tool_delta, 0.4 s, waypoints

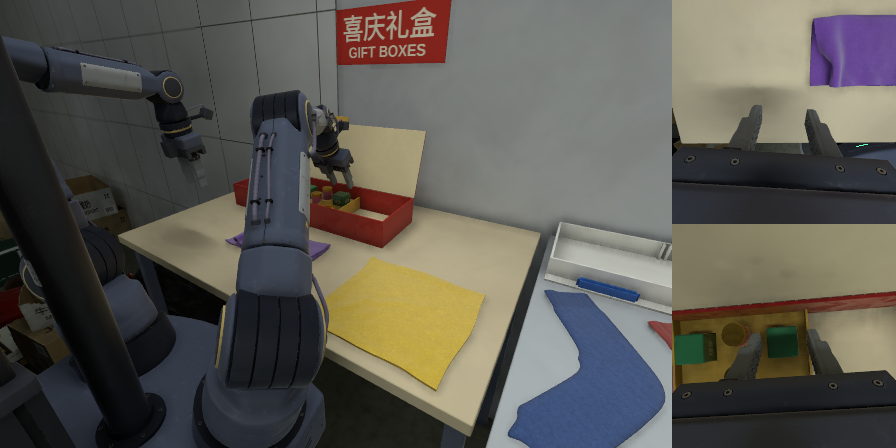R 8 330 970, 28 87 41, 82 0 -57, 50. L -360 263 815, 9 99 11, 76 0 -65, 48. Base. Camera 433, -1 44 90, 100 3 0

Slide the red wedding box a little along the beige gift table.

R501566477500485500492 L500501500500500500500 B500500500
